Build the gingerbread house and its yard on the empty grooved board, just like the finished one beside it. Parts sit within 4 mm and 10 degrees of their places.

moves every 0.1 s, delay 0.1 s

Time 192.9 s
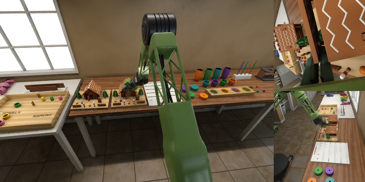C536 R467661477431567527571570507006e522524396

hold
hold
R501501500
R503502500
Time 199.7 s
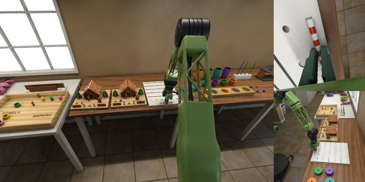C536 R566689461500600500510500401010e559528400

R486482505500494500500
R477482509500489500500
R469481511500485500500
R465481512500483500500
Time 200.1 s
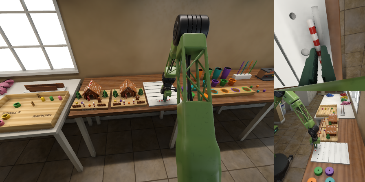C536 R560683463500600500519500402010e555524398

R464483513500482500500
R464483513500481500500
R465483512500481500500
R466484513500481500500
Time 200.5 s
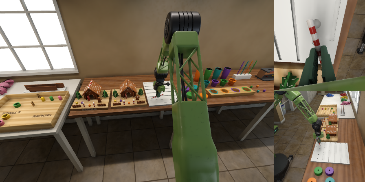C536 R545675468500600500545500411010e544522396

R467486512500481500500
R467486512500481501500
R468485511500481501500
R468485512500481500500
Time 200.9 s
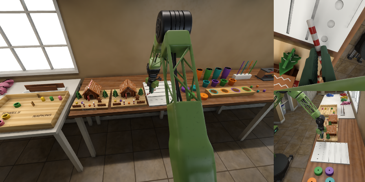C536 R530668474500600500568500427010e535521395

R468485512500481500500
R468486511500481500500
R468486511500482500500
R467486512500482500500
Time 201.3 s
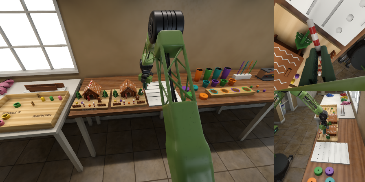C536 R516662479500600500586500449010e527521394

R466485512500481500500
R465485513500481501500
R464485513500481501500
R464487513500481500500
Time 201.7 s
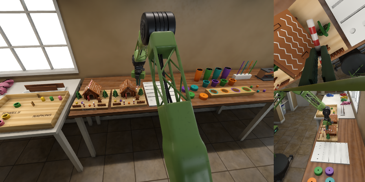C536 R502655484500600500597500475010e519522394

R465489512500483500500
R467491512500485500500
R471495511500488500500
R475500509501491500500
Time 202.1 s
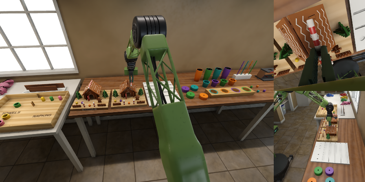C536 R487650490500600499600500501010e511526395

R484506505501495501500
R494509502500498501500
R499506501
hold
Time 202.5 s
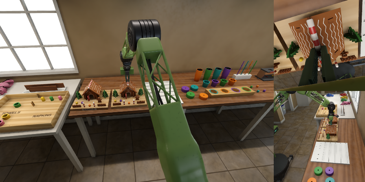C536 R480652492500600500599500510010e507529397

hold
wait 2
R500501500
R500502500
R500504500
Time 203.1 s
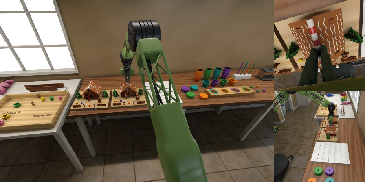C536 R479653493500600500599500510010e507530397

R500505500
R500504500
R500502500
hold
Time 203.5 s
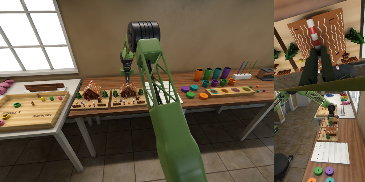C536 R479654493500600500599500510010e506530398

hold
R500500500500500500510
R500500500500500500508
hold
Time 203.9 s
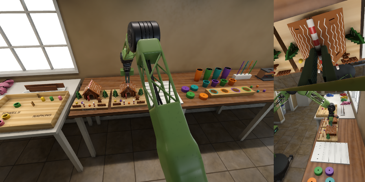C536 R479654493500600500599500510016e506530398

hold
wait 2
R500494500
R500486499
R500478497
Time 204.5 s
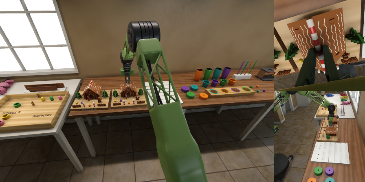C536 R479654492500600500599500510018e506530398

R500473495
R501469490
R502466486
R502467482
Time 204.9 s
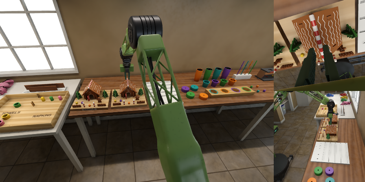C536 R480643490500600500599500510018e508524393

R502473480
R502480480
R502484483
R501489487
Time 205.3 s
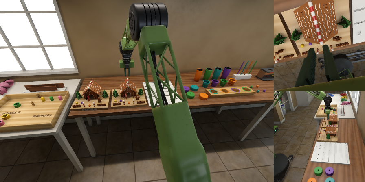C536 R480631482500600500599500510018e509514384

R501492490
hold
hold
hold
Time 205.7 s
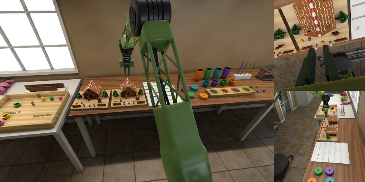C536 R481627478500600500599500510018e510510380

hold
hold
R500500500
hold
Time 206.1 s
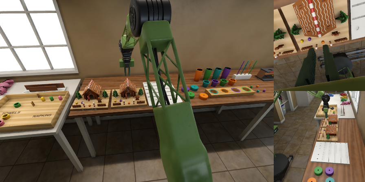C536 R481627478500600500599500510018e510510380

hold
hold
hold
hold
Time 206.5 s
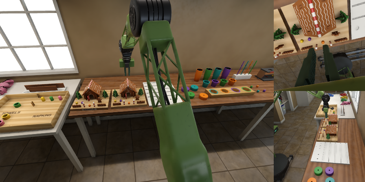C536 R481627478500600500599500510018e510510380

done
